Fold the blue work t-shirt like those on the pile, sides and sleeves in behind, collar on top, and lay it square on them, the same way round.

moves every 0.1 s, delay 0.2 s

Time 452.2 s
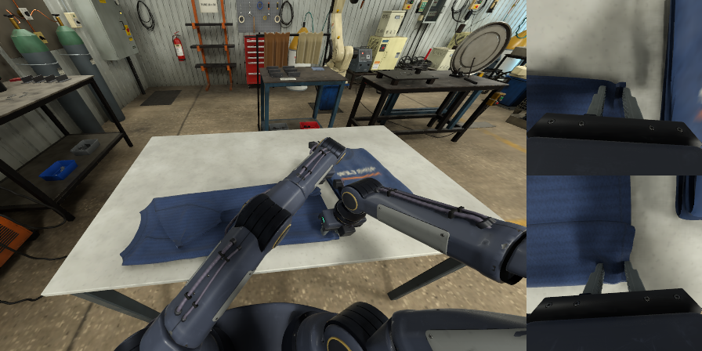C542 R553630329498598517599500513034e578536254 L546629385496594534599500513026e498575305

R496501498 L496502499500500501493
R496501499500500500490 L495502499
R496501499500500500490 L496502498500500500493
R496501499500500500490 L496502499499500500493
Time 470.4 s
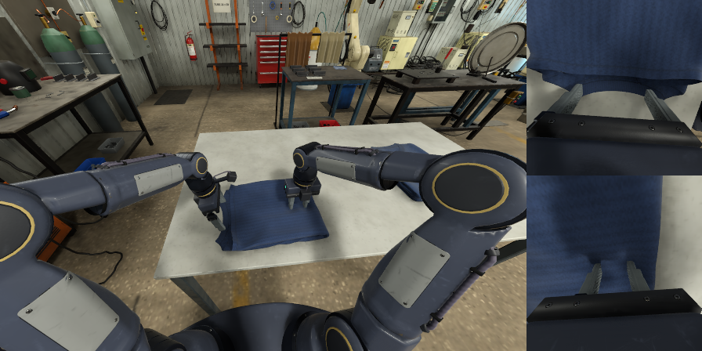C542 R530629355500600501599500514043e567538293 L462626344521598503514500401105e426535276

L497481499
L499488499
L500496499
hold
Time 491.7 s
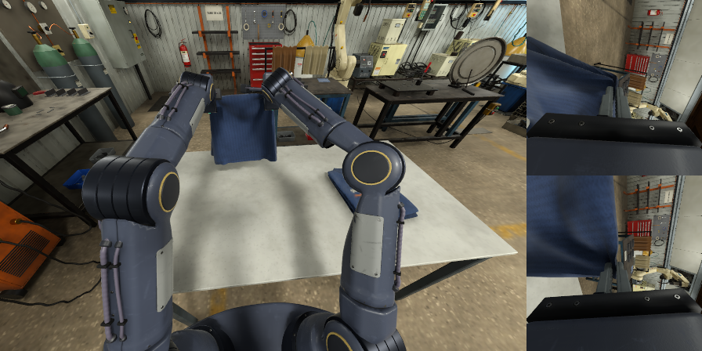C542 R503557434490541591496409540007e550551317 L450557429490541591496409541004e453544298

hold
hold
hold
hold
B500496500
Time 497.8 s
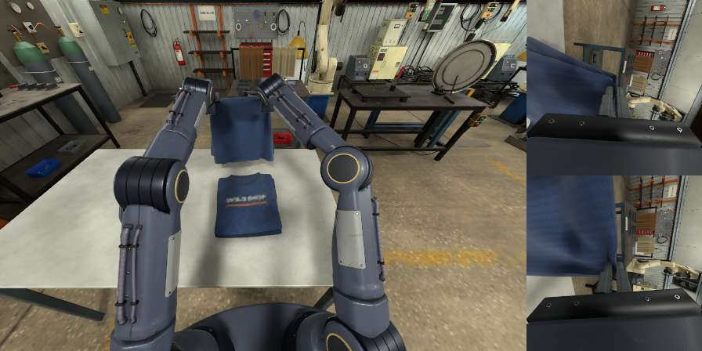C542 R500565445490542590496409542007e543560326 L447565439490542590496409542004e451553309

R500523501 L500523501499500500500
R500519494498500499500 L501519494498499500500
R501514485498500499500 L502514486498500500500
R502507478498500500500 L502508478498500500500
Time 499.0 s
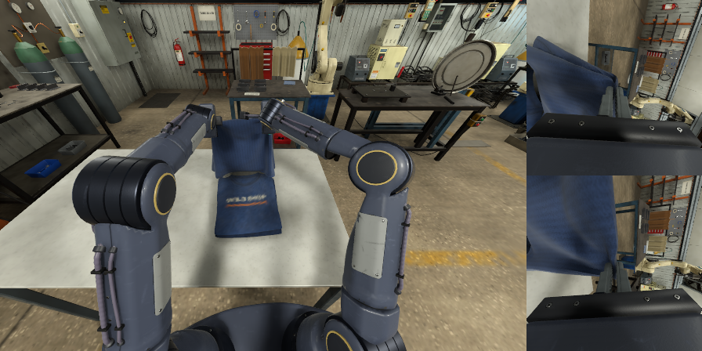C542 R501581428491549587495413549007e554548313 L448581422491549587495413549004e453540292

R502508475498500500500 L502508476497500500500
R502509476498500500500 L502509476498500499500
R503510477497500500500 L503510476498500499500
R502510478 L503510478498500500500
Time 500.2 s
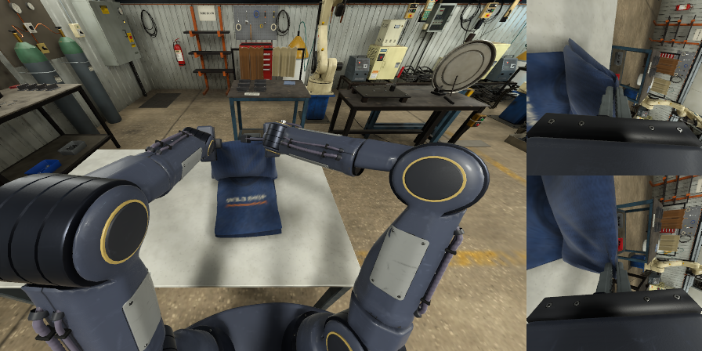C542 R503591405492555583495417555007e560540300 L450591400492556583495417555004e454533276

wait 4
R501499498
hold
hold
hold
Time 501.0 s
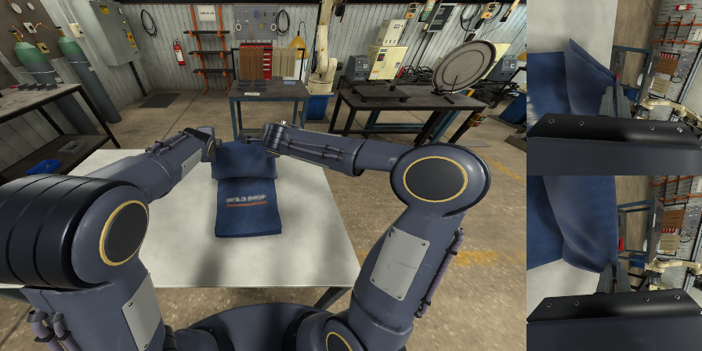C542 R504591405492556583495417555007e560540300 L451591400492556583495417555004e455533276

hold
R500500497 L500501496
R500502494499500500500 L500503494499499500500
R501505491 L501506490
R502509488499500500500 L501508488499500500500
R502512484 L502511484499500499500
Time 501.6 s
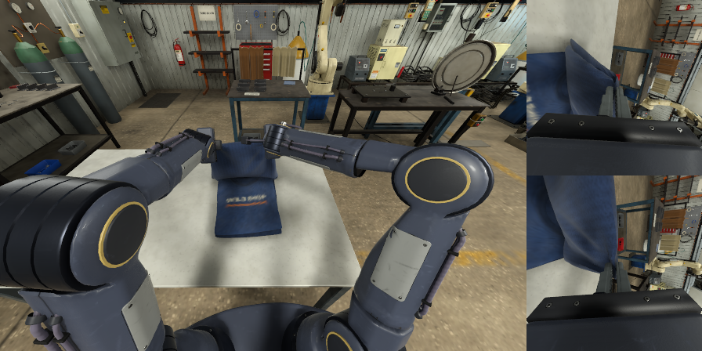C542 R504592404492556582495417556007e561540299 L451592398491556582494417556004e456533275

R501513482499500499500 L502513482498500499500
R502515481498500499500 L502515481
R502517479 L502517480498500500500
R502518478498500500500 L502518479
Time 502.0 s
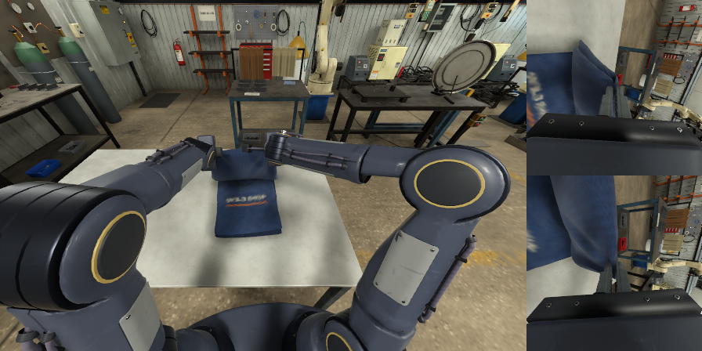C542 R505597397492557581494418557007e562538296 L451597392492558581494419558004e456532272

R502517479498500500500 L502517479498500500500
R503517480498500500500 L502517479498500500500
R502518480498500500500 L502517479498500499500
R502518479498500500500 L503518479498500499500
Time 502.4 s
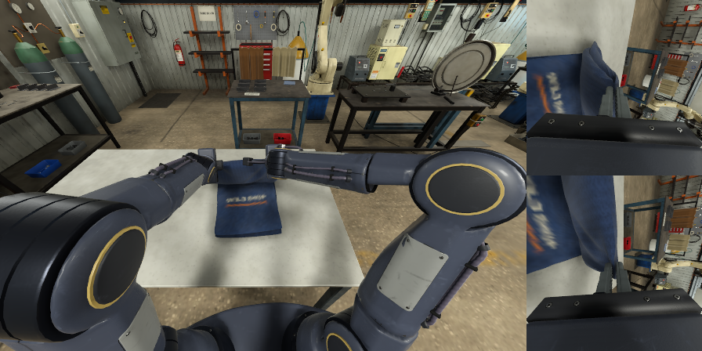C542 R505604390492559580494420559007e563537294 L452604385492560580494420559004e459532269

R502517480498500499500 L502518480498499500500
R502518480498500499500 L502519480498499500500
R502519480498500500495 L502518480498500500500
R502519479498500500500 L502518480498500500500
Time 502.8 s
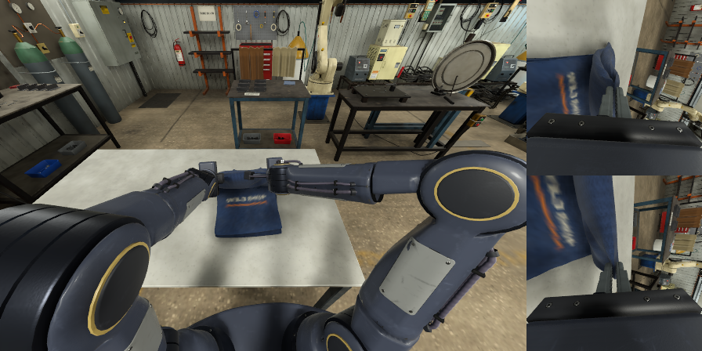C542 R506613381492562578494421562007e563537292 L453613375492562578493422562004e463532265

R502518480498500500500 L502518480498500500500
R502518481498500500500 L502519480498500499500
R502519481498500500500 L502519480498500499500
R502520480498500499500 L502519480498500500500
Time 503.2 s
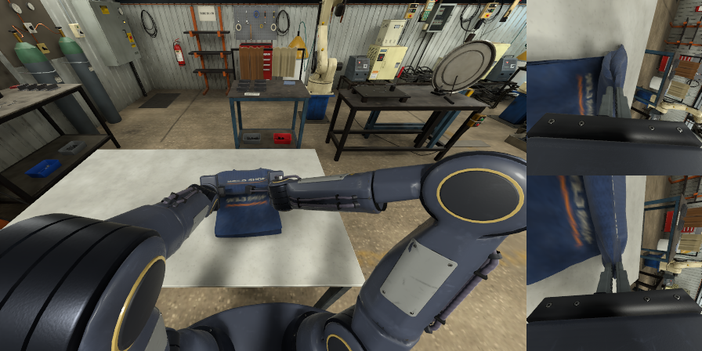C542 R507620373492564577494423563005e563536291 L454620368492564577494423563004e466532263

R502519481498500499500 L502519481498500500500
R502519481497500500500 L502519481497500500500
R502519481497500500500 L502519481e511504502
R502520480497500500500 L502520480497500499500e513505502
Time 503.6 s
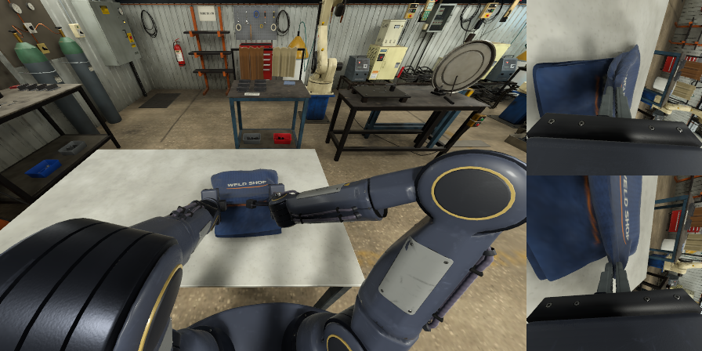C542 R508629366493566575493425565005e562537293 L455629360492566575493425565004e469533263

R502520481 L502520481497500499500e511505504
R502520481497500499500 L502520482497500500500e510505506
R502520482497500499500 L502520482497500500500
R502520483497500500500 L502520482
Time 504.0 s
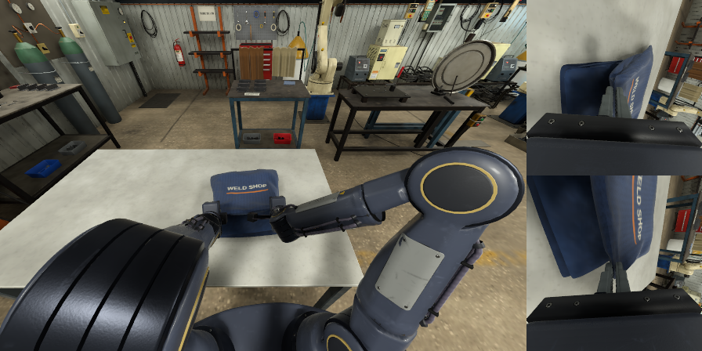C542 R509637358493568573493427568005e561538296 L456637352493569572493427568004e474535264

R502519484 L501518484498500499500
R502516487498500500500 L501516487
R501513489 L501513490498500500500
R501509492 L501510492
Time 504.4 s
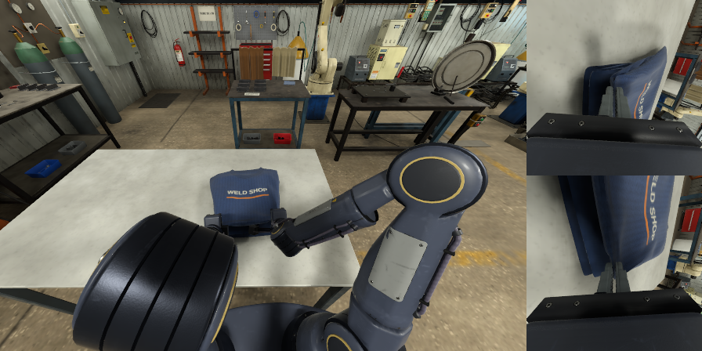C542 R510646351493571570493429570005e558540301 L457646346493571570493429570004e479538267

R500506494 L500506494
R500503497499500500500 L500503496
hold
hold
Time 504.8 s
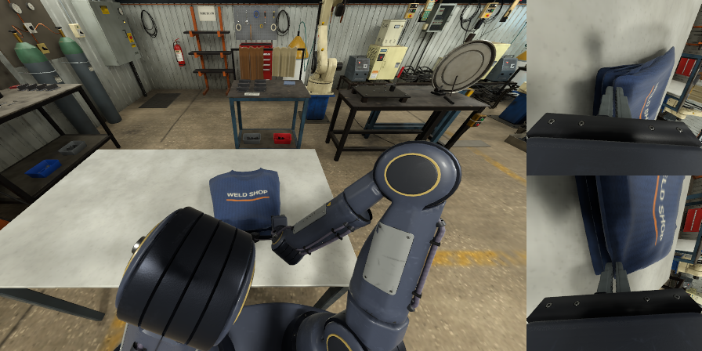C542 R510650348493571570493430571005e556542305 L457650343493572569493430571004e483540270

R499500498
hold
hold
R500497499e503498502 L500497498e498496501
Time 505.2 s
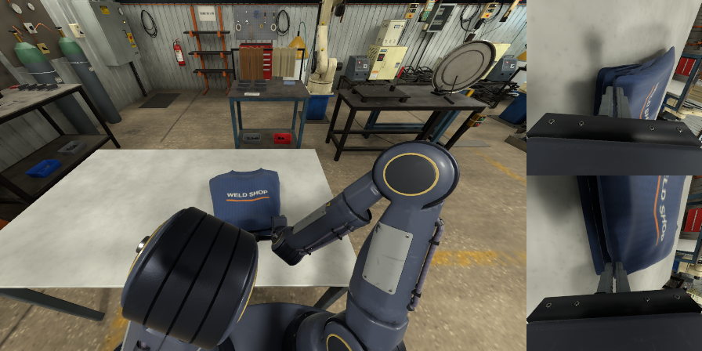C542 R510650348493572569493430571005e556542305 L457650342493571570493430571004e483540270

R500490499e503492502 L500491498e498490501
R500483499e501484501 L500484498e498483501
R500477499e501478498 L499477499e497478499
R500472499e502475494 L499472499e495474495
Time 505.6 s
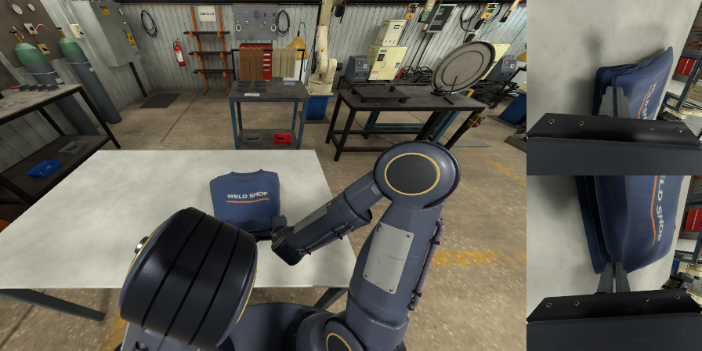C542 R510650347493572569493431572005e557543305 L457650342493572569493430572004e483541269

R500473499e502476495 L500473499e496475495
R500476499e500478499 L500476499e499478499
R499478499e500479500 L500477500e500478500
R499477499e500479500 L500478499e499478500
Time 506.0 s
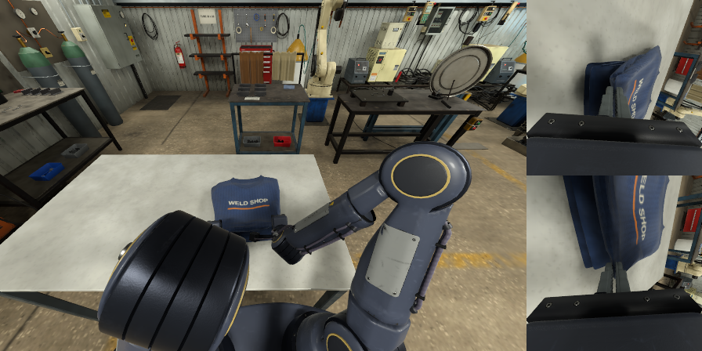C542 R510649348493572569493431572005e558542303 L457649342493572569493431572004e481540268

R500478499e500479500 L500479499e500479501
R500478499e500479500 L499478499e500479501
R500478499e499479501 L499478499e500479501
R500478499e499479501 L500478499e500479501
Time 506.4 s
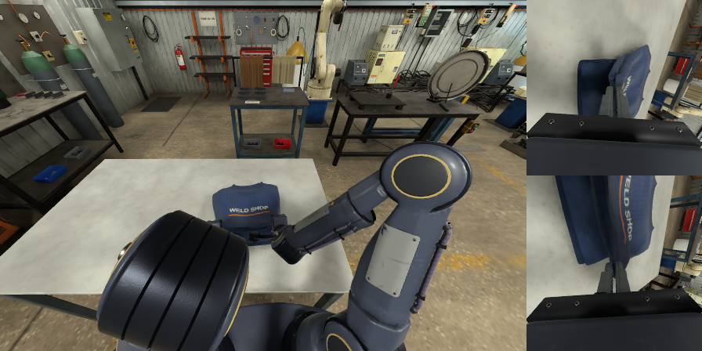C542 R510649348493572569493431572005e558542303 L457649342493572569493431572004e481540268

R500479499e499480502 L500479499e501480501
R500480499e498480504 L500480499e502480503
R500485499e496483508 L499485499e505484508
R500492499e497491507 L499492499e504492507
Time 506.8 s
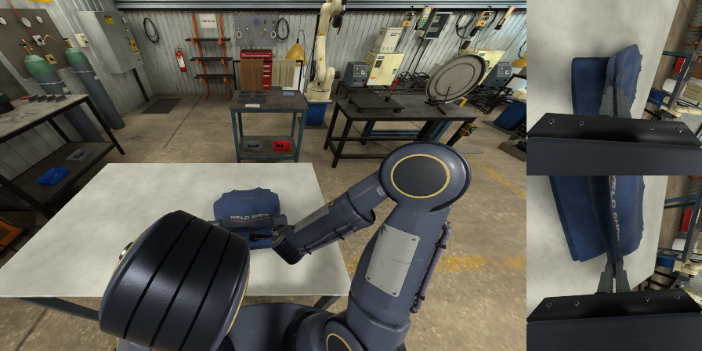C542 R510649348493572569493431572005e558542303 L457649342493572569493431572004e481540268

Re499498502 Le501498502
L500499498
hold
hold
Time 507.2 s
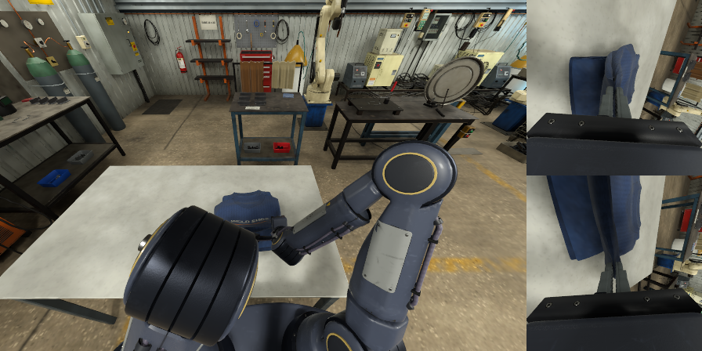C542 R510651347493572569493431572005e556542306 L457651342493572569493431572004e483540270

hold
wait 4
R499497501501500499500 L500496501
R498494504 L500493504501500500500
R498489508501500500500 L499489508
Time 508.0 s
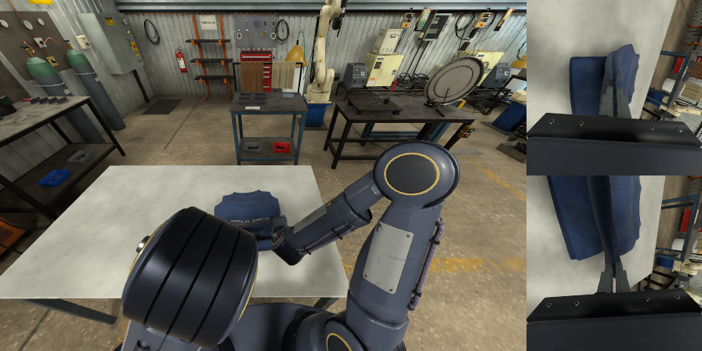C542 R510650348493572569493431572005e557542305 L457651342493572569493431572004e483540270

R498485511501500500500 L499485512502500500500
R498481514502499500500 L498481514502500500500
R497479517503500500500 L498479517502500500500
R497477520503500500500 L497477520502500500500
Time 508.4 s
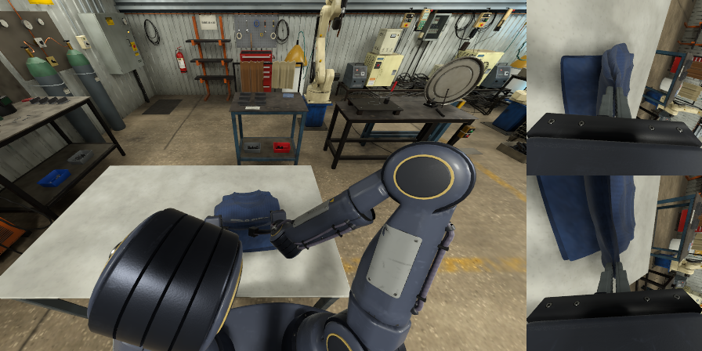C542 R509644353493571570492429570005e559540301 L457644347493570571493429570004e478537267

R497475522503500500500 L497476522503500500500
R497474523503500501500 L497474523503500500500
R497474523503500501500 L497474523503500501500
R497475523503500500500 L497475523503500501500
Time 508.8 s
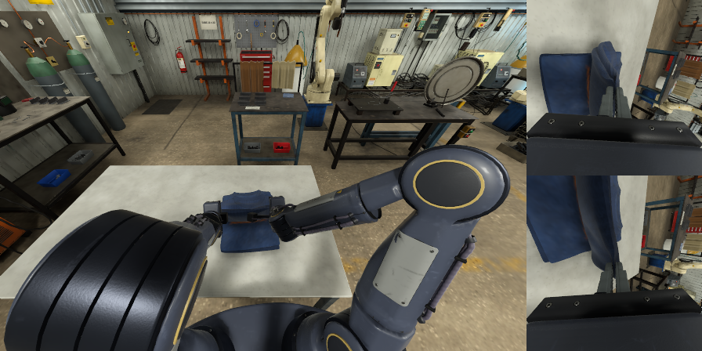C542 R508635362493568573493426567005e561538296 L456634357493568573493427568004e471534265

R498476523503500500500 L497476523504500500500
R497476523503500500500 L497476523504500500500
R497475523504500500500 L497476523504500500500
R497475523504500501500 L497475523503500500500
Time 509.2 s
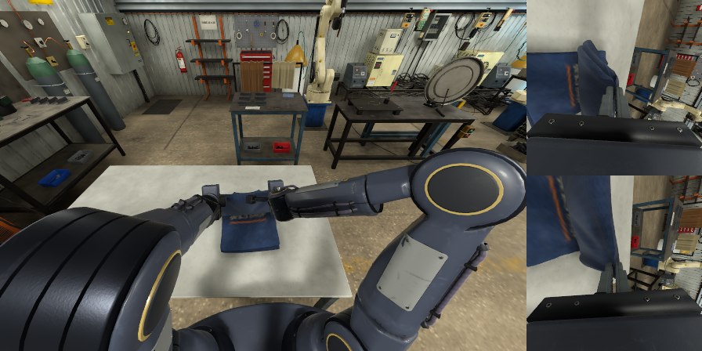C542 R507625373492565576493424565005e562537294 L454624367493565576494424564004e467533266

R497475523504500501500 L497475523503500500500
R497474523504500500500 L497475523504500501500
R496475523504500500500 L497476523504500501500
R496476523504500501500 L497476523504500500500
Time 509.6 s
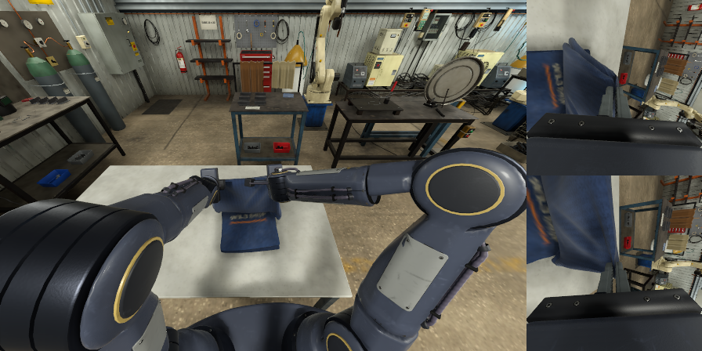C542 R506615382492561579493421561005e562537294 L453615377492562578494421561004e463532267

R496476524504500501500 L496476524504500500500
R497477526504500500500 L497478526504500500500
R498479527504500500500 L498480527504500500500
R499483529504500500500 L498483529504500500500
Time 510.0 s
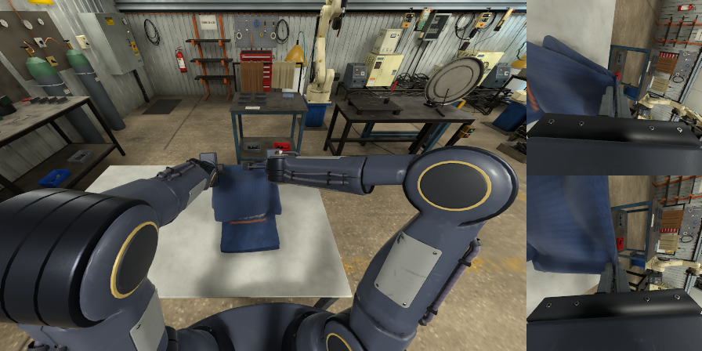C542 R505605394492557582494418557005e561539297 L452605389492557582494418557004e460533272

R500485530504500501500 L499485530504500501500
R500488530504500501500 L500488530504500501500
R500489530503500500500 L501489530503500500500e495509523
R500491530503500500500 L500491529503500500500
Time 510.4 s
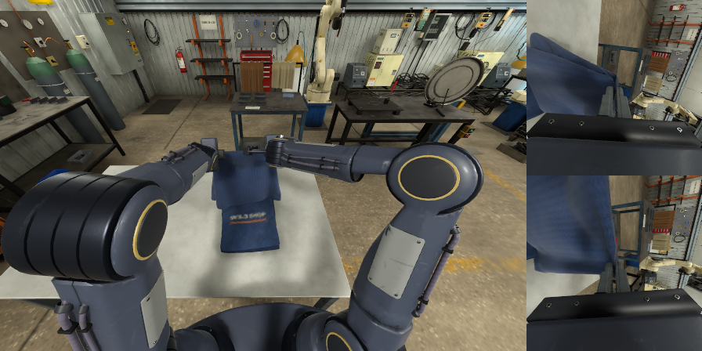C542 R505599405491554584494416553005e560540301 L452599400491554584495416553004e459535278

R500493527 L500493526
R501494523502500500500 L501494523502500500500
R501495518502500500500 L501496519502500500500
R501496514 L501497514
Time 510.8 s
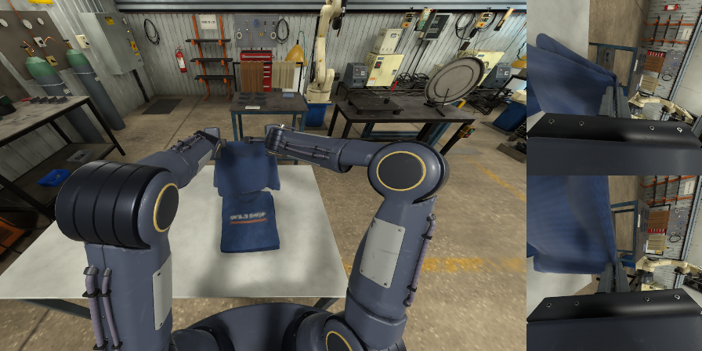C542 R505596418491551585494414551005e557544308 L452596413491551585495414551004e458538287

R501498509 L501498508
L500498503
R500499499501500500500
hold
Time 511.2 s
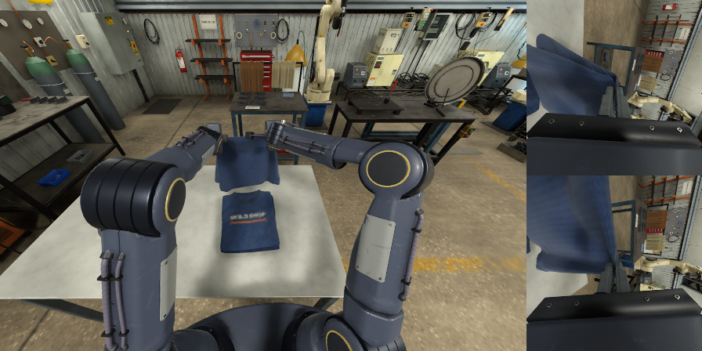C542 R505595424491550586494414550005e556547312 L452595418491550586495413550004e458541293

hold
L500499499
hold
hold
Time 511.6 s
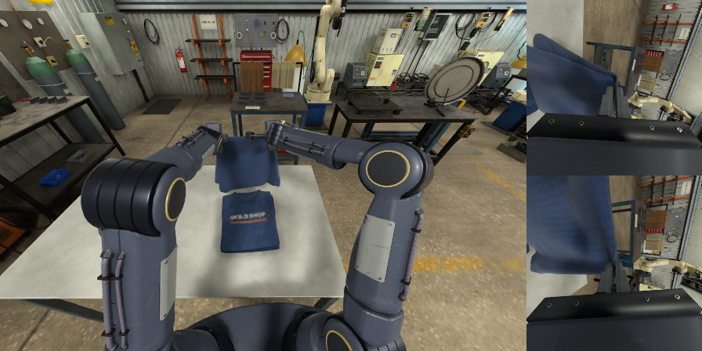C542 R505595424491550586494413550005e556547312 L452595419491550586495413550004e457541293

hold
B501503500
B503508499
B505515498
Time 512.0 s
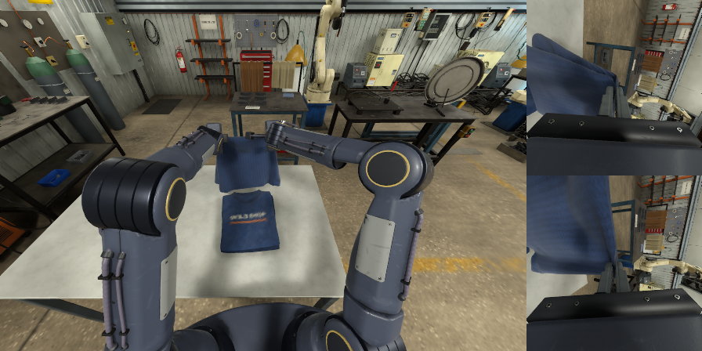C542 R505595424491550586495413550005e555547312 L452595419491550586495413550004e457541293

B508522498
B510528498
B512534497
B514540496
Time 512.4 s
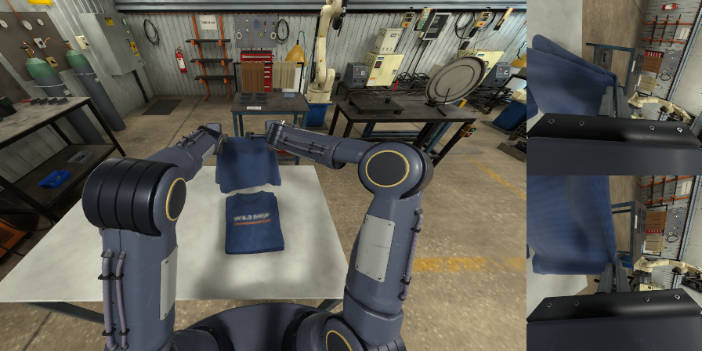C542 R505595424491550586494413550005e557547312 L452595419491550586495413550004e458541293

R499498499 B516545496
B518550496
B519554495
B521559495
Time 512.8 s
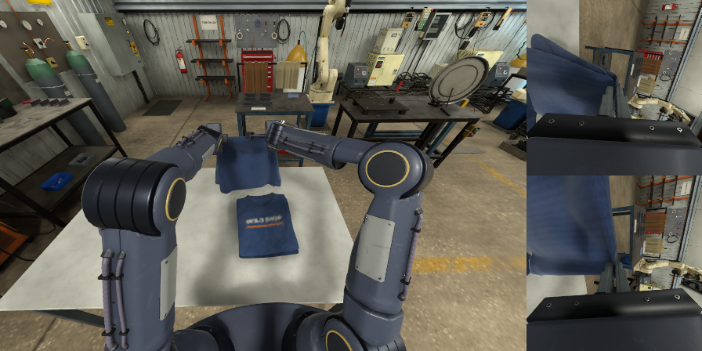C542 R505595424491550586494413550005e558547312 L452595419491550586495413550004e460541293

B522563494
B523565494
B523566494
B524568494
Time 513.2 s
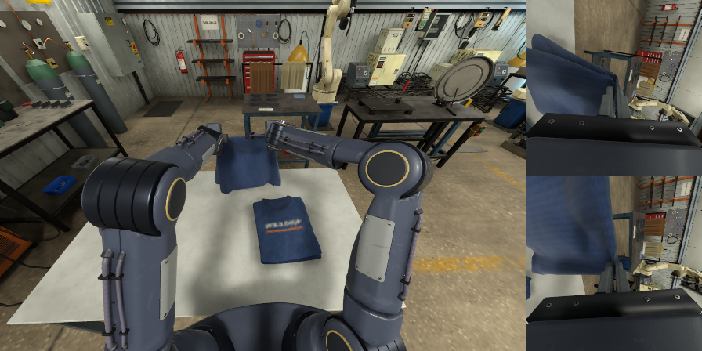C542 R505595424491550586494413550005e559547311 L452595419491550586495413550004e461541292

B524569494
B525570494
B524569494
B525569494
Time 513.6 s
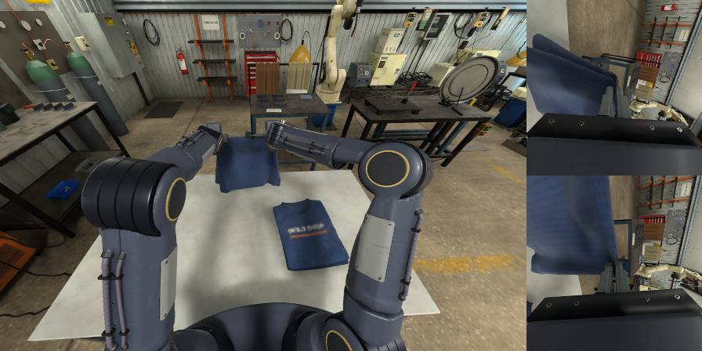C542 R505595424491550586494413550005e556547312 L452595419491550586495413550004e458541293

B523565494
B523565494
B521561495
B521558495
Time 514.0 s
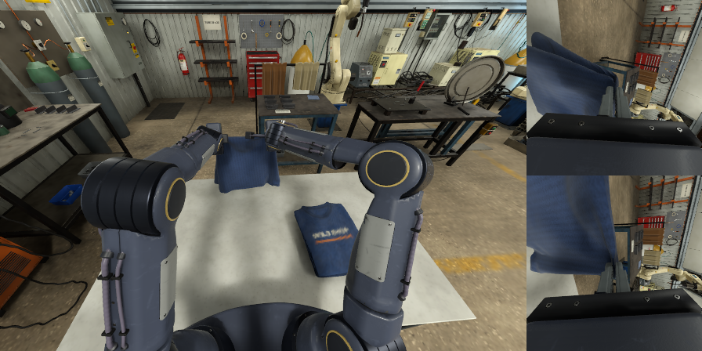C542 R505595424492550586494413550005e559547311 L452595419491550586495413550004e461541292

B519553495
B518550495
B515544496
B514539497
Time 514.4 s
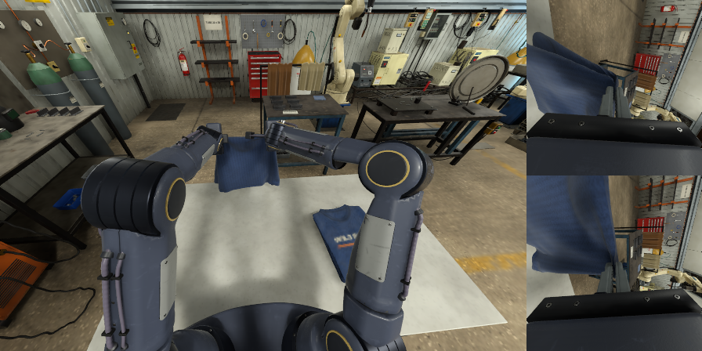C542 R505595424492550586494413550005e556547312 L452595419491550586495413550004e458541293

B512534497
B510527497
B507521498
B505515499
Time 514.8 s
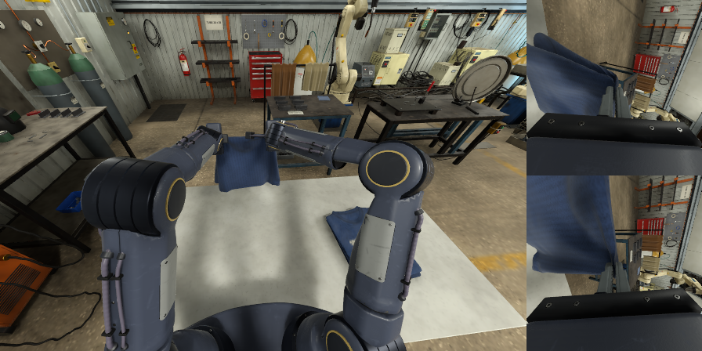C542 R505595424492550586494413550005e558547311 L453595419491550586495413550004e459541292

B502508499
hold
hold
hold
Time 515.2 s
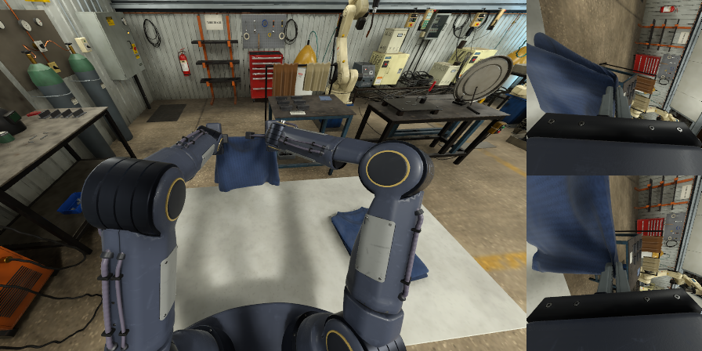C542 R505595424492550586494413550005e556547312 L452595419491550586495413550004e458541293

hold
hold
hold
hold
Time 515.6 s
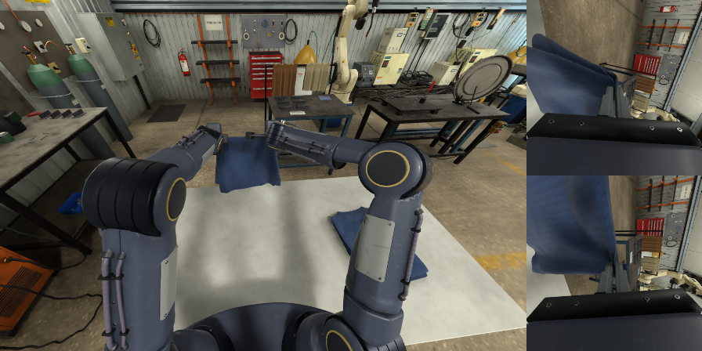C542 R505595424491550586494413550005e556547312 L452595419491550586495413550004e458541293

hold
hold
hold
hold
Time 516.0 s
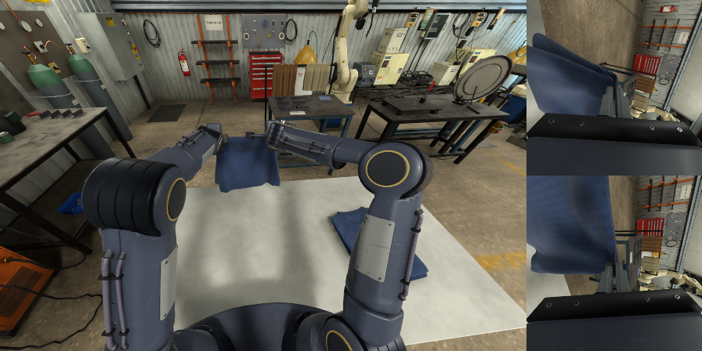C542 R505595424491550586494413550005e556547312 L452595419491550586495413550004e457541293

hold
hold
hold
hold
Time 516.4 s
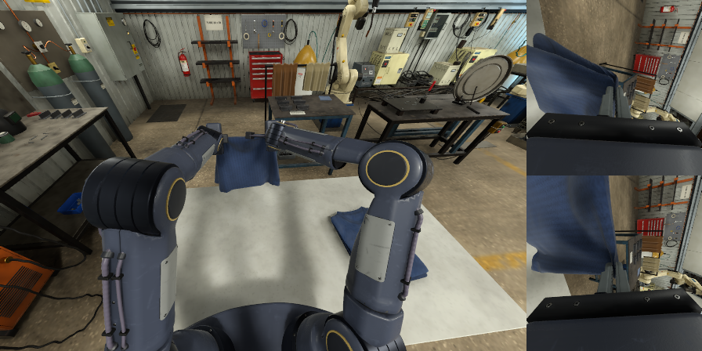C542 R505595424491550586494413550005e556547312 L452595419491550586495413550004e458541293

hold
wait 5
R500502500 L500502500
R500506501500500501500 L499506501
R500512502 L499512502
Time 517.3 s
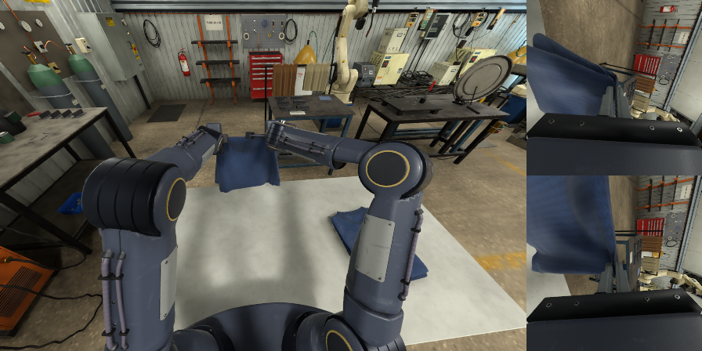C542 R505595424491550586494413550005e556547312 L452595419491550586495413550004e458541293

R500516503 L499516502500500500500
R500521502499500500500 L499521502499500500500
R499525501498500500500 L500525501498500500500
R500528499498500499500 L500528499498500500500
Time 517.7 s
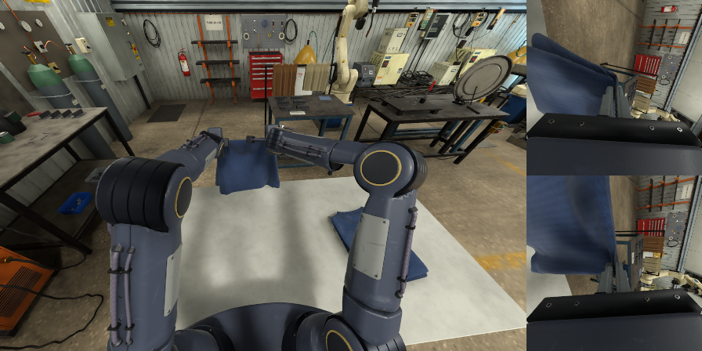C542 R505601426491550586495414550005e555548314 L452601420491550586495414550004e459543295

R500528495497500499500 L500529494497500500500
R501526485496500500500 L501526486497500499500
R502522477496500500500 L503522478496500499500
R503518473497500500500 L503518473496500500500
